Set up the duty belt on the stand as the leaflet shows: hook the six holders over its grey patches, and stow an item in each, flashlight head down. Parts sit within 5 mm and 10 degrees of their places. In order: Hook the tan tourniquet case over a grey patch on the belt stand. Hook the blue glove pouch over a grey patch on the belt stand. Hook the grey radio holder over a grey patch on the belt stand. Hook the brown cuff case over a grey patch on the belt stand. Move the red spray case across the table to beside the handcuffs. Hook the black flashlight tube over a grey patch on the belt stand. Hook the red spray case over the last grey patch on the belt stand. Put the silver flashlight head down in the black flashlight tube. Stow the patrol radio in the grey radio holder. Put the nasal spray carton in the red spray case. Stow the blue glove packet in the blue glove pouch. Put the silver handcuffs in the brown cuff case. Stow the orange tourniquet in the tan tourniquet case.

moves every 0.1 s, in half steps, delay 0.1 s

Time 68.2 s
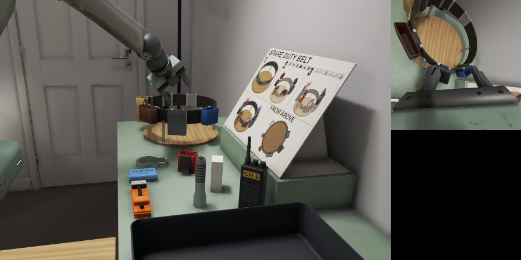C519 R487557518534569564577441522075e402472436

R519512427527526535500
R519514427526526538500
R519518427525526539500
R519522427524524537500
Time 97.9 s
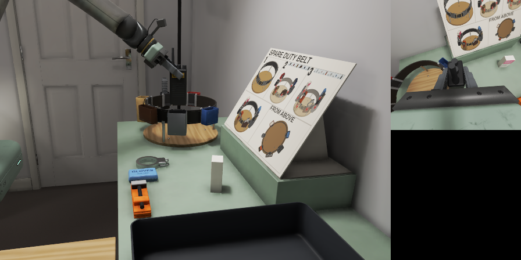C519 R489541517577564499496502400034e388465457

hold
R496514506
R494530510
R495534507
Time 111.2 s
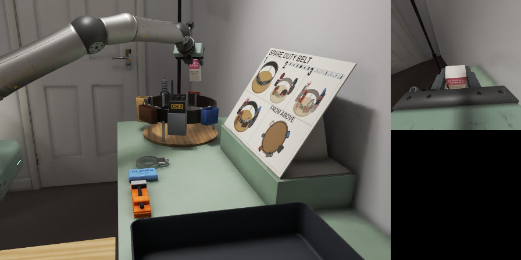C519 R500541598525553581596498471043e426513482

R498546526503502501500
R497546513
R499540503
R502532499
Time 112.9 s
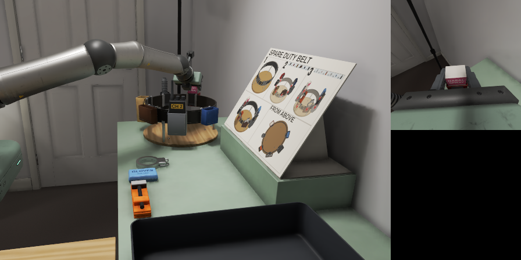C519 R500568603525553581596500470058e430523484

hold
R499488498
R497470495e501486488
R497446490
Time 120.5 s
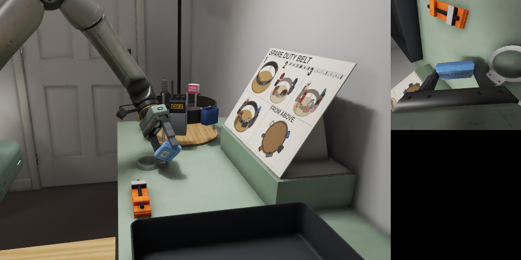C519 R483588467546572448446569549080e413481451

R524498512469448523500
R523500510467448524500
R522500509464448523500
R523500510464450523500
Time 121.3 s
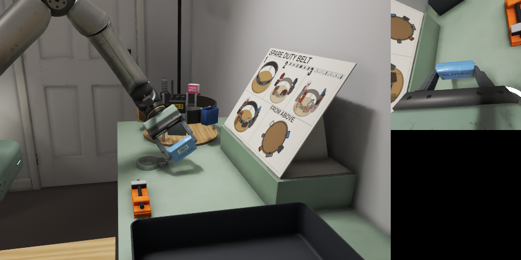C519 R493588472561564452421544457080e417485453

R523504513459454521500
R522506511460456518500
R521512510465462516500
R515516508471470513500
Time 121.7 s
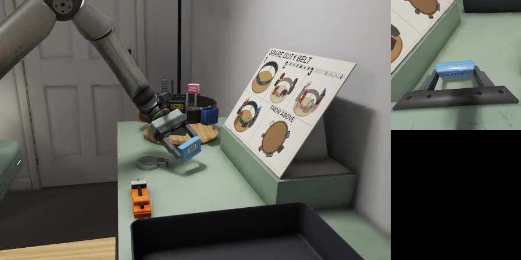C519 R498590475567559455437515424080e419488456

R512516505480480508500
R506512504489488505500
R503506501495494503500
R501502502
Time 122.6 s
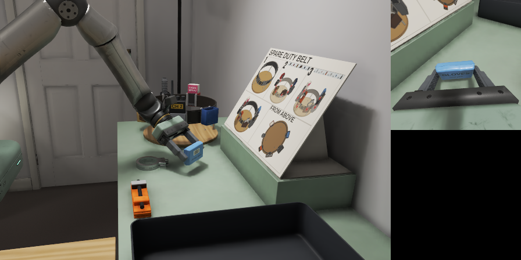C519 R500593476569558456445502416080e421490458

R503528501e515520499
R500530500500498500500
R502524499
R501518502
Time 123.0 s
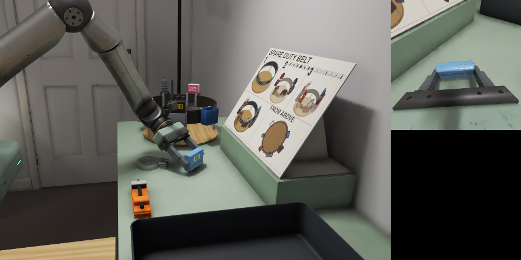C519 R500599476569557457447500415080e424495459

hold
R500502500
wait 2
R500502500500500500515
hold
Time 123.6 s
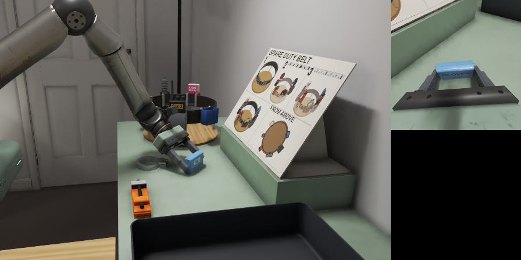C519 R500601476570557457447500415080e425495459

hold
hold
R498490501
R495470503
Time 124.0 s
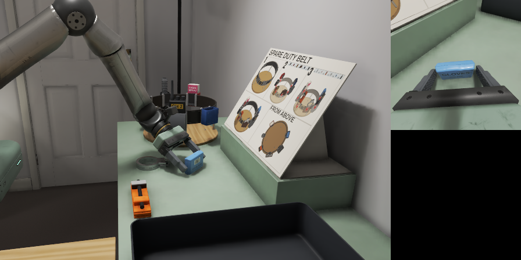C519 R500601476570557457447500415095e424495459

R493452504
R492440502504502500500
R494446501515508494500
R498462501529516487500
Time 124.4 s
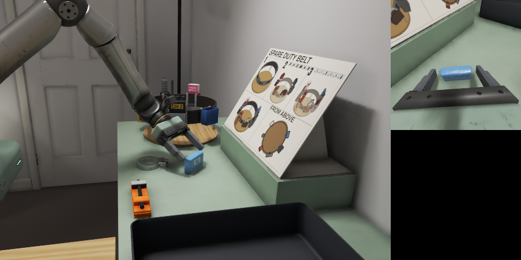C519 R499590477570558458446504416095e418487457

R499478503541522483460
R498484501551526481460e488482468
R498486501555530481460
R499488498556530482484
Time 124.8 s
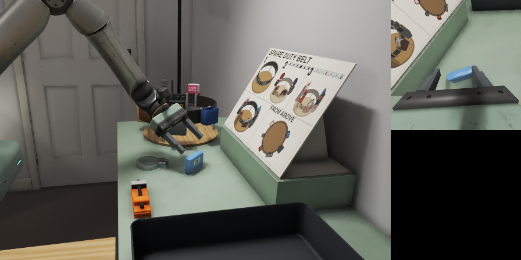C519 R498585477571562465435538434055e415482451

R498488501557530484500
R499490498558532486500
R497492499557534489500
R496492497557534489500
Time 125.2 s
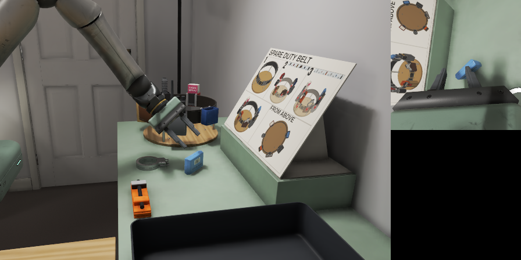C519 R498582477571566477430567475044e411479445

R498492496558534490500e491490464
R498496492557534493500e491494462
R498498492556534496500e491496464
R496498493557536498500e491496464
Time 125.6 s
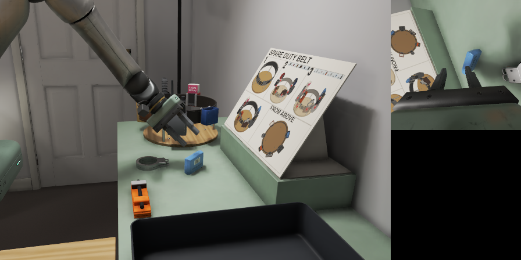C519 R498581476571569488435571525044e409477437

R496500493558536499500e492498463
R498500492556536500500e495500460
R498500492555536503500
R497502490556538505500
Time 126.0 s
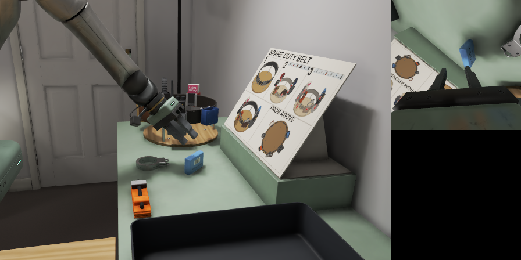C519 R497581474569572499449550570044e408477428

R497504490555538506500
R496504493556538507500
R496502493555538510500
R498504492553538511500
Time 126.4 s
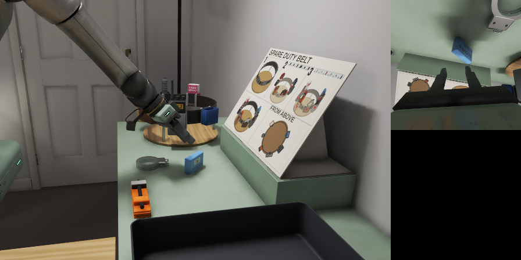C519 R496581472567574510473512595044e407479418

R498504492554538513500
R498504492555538515500
R498504492553538515500
R498504492552536518500
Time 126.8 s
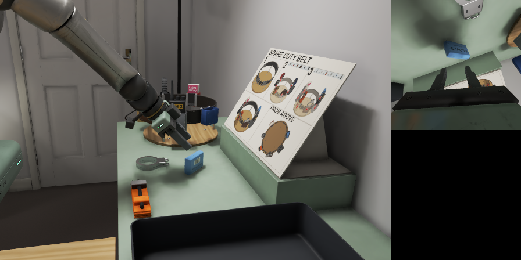C519 R496582470564574521503470595044e407485405

R498504492551536521500
R496504493550538524500
R496506493549538524500
R498506492549538524500
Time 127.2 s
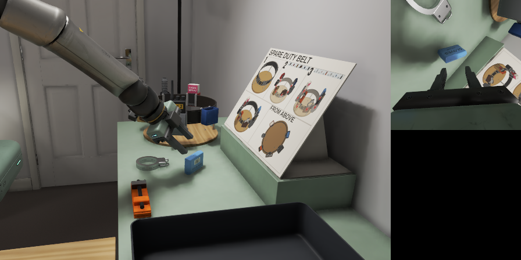C519 R495583469559574533536439571044e407492394

R498506492550536526500
R496506493549536529500
R497506495545536531500
R497508495544536533500
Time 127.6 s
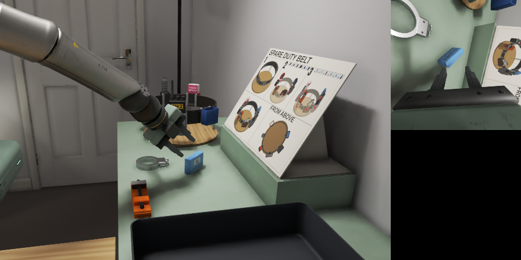C519 R494584467555572543566431530044e406499386

R497508495545536535500e498552456
R498508496545536535500e496558453
R499510498543534536500
R499512498540532538500
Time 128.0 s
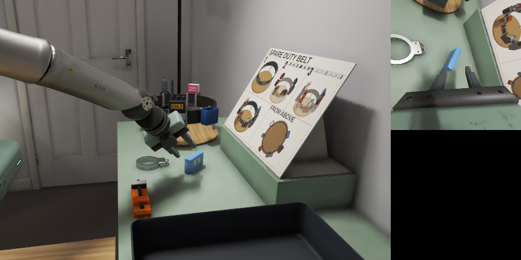C519 R494586466549569553585450487044e405511376

R499512498536530535500
R501510502529526530500
R501510502522520525500e504536487
R499510503515512517500e503532487
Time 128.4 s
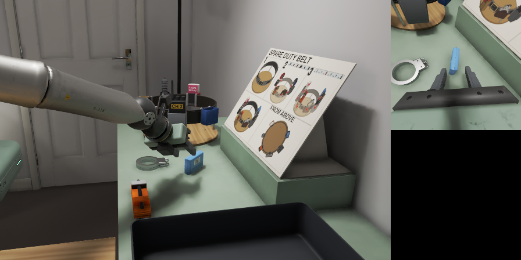C519 R494589466544566561589479459044e406520372

R501504502509506509500e502514495
R501500502505502504500
R500500500
hold
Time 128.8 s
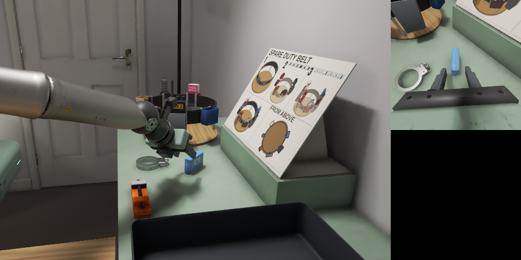C519 R494589467542565563588489454044e406522371

hold
R500504500503504505500
R501510502507508510500
R504520507510508511500
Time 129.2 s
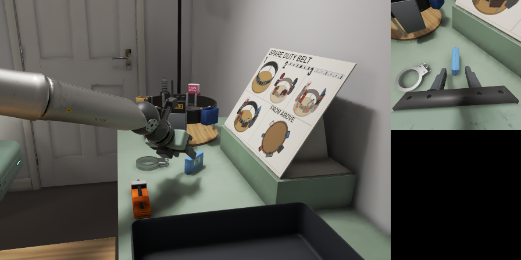C519 R494590467541565563587492452044e407523372

R505530511510506511500
R509538513506504508500e520514512
R510540515e523506519
R509530513
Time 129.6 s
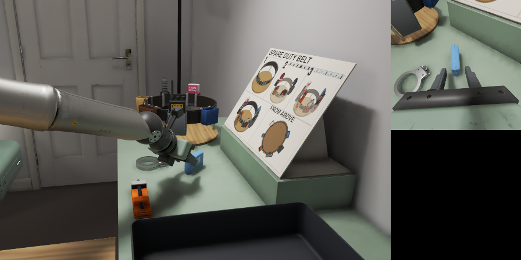C519 R495597469540564566585500448044e411527374

R506520508
R502512504
R501504502499500498460
R500500500500500500460
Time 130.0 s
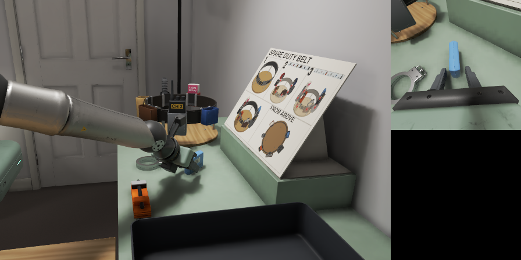C519 R496601471540564566585500448044e413527375

R500502500500500500460
R500502500500500500490
R500502500500500500490
R500502500500500500490
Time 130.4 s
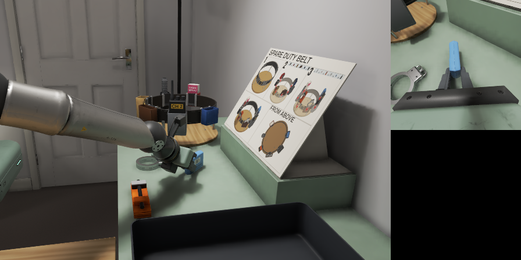C519 R496601471540564566585500448021e413528375

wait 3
R500482500
R500462500497498499500
R501440502495494494500
R501430502491488487500e485474497
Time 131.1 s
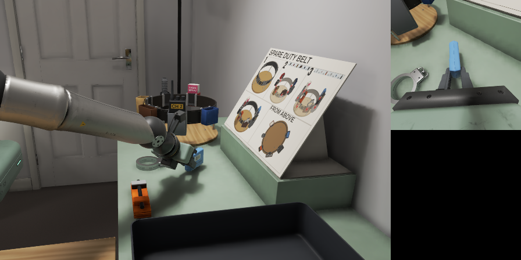C519 R496596471540565565586498449021e411523376

R501426502485478479500
R502428504478470471500
R504436507475466465500
R504444507473466465500e496488502
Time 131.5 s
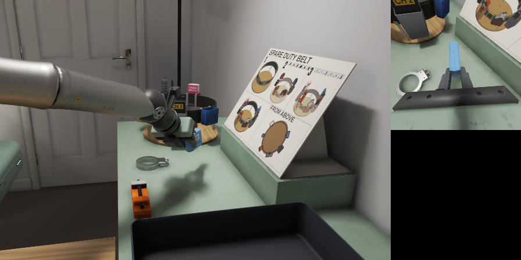C519 R497579472540566564591476467021e408518375

R505448509473464465500
R505448513473464465500
R506450520473464465500
R506452524471464465500
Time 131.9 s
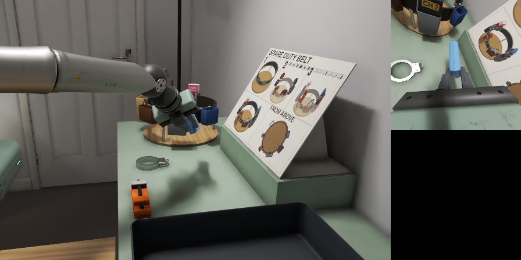C519 R498568474542568561585447501021e409515377

R509458527471464465500e517494520
R510460533472462467500
R511466539472462467500
R513470543472462467500
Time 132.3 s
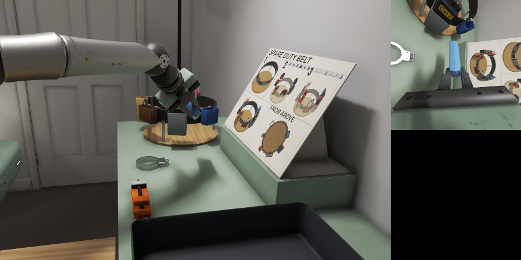C519 R500558481542570557563432537021e413514382

R514474545472462467500
R515478546470462468500
R514478549470462468500e531498543
R514480549470462468500
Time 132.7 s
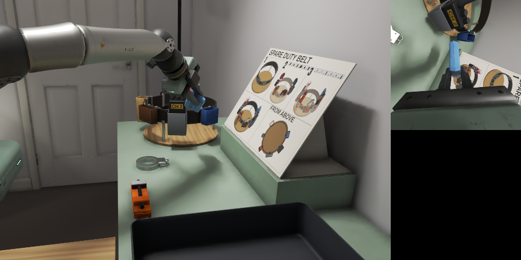C519 R503552491544572554529432567021e420512391

R516484548471462470500
R514484549471460470500
R514486549471460470500
R514486549469460471500e527502549
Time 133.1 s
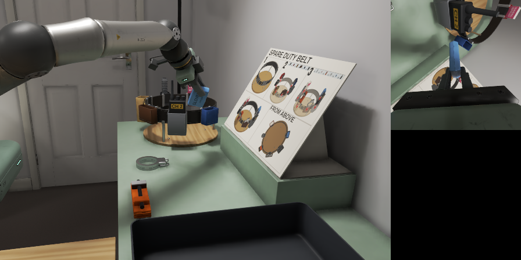C519 R506549502544574551491447584021e426511402

R515488551470460473500e529508552
R518490552470460473500
R516490553470462473500
R515490555473464473500
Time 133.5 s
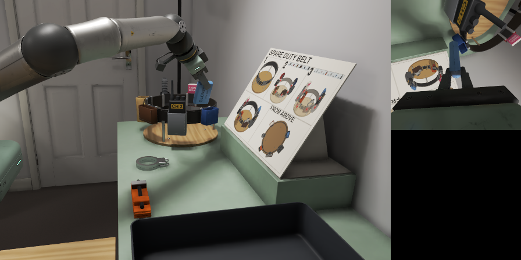C519 R510546514545576548455473585021e431512414

R516494553478470480500
R514496549484478486500
R511498539490486489500
R507502528495492494500e510510529
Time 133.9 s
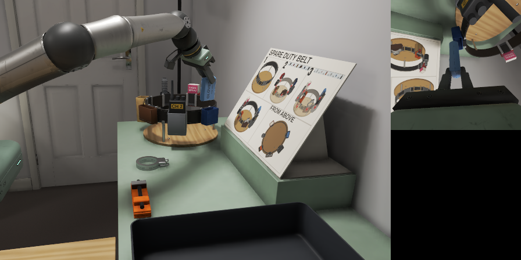C519 R513545525546576545435494576021e434512426

R505502513
hold
R500498500500500500500
hold
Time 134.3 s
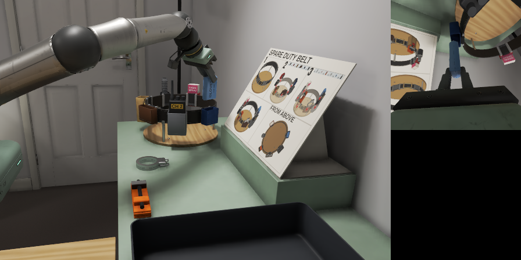C519 R514545528546576545433496574021e435513428

R501502502
R505510513499498498500
R508522525
R505534522497498499500
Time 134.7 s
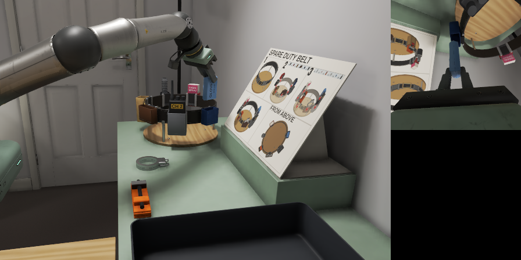C519 R514547530546576545433497574021e436514431

R502538513
R502534504
R500528500
R500528500e505516493
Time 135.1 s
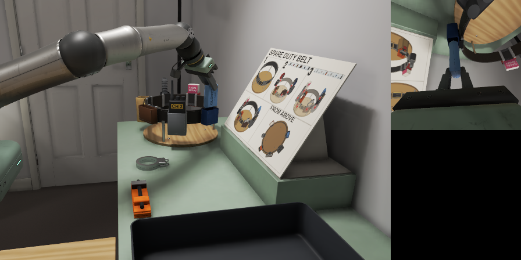C519 R515555532546577545432498573021e437517431

R500532500e505518493
R500542500e505520493
R499546498
R500538500
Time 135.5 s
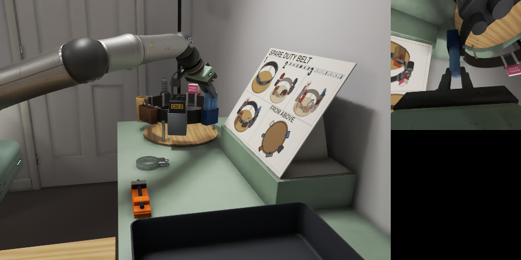C519 R515563532546577545432498573021e439521430

R500528500
hold
R500504500
hold
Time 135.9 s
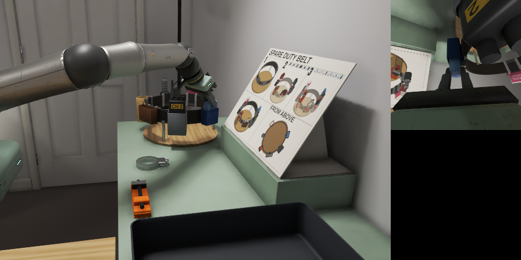C519 R515568532546577545432498573021e439522430

hold
R500500500500500500515
hold
hold
hold
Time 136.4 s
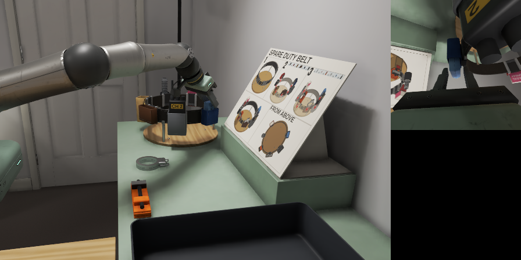C519 R515568532546577545432498573036e439522430

R499488498
R496470497
R490452489499500503500
R481440476498502510500e488476486
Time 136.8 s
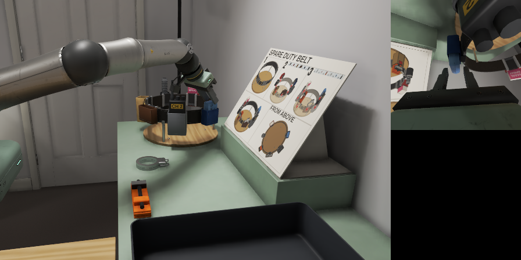C519 R514562531545577545432497573036e438519429

R469448457495506521500e487476480
R457472439491508531500e487478475
R449490427489510539526e486480473
R444500421485514546500e490488480
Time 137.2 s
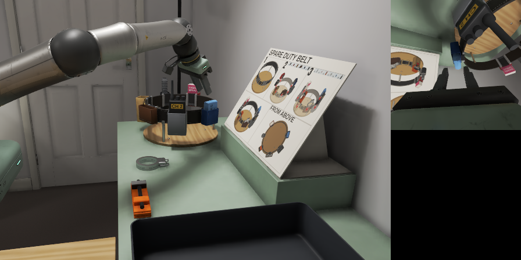C519 R505554518530588538439487578043e435514424

R444508421482514548500
R445516420481514546500
R449526423478516545500
R454536425476516546500e505512497
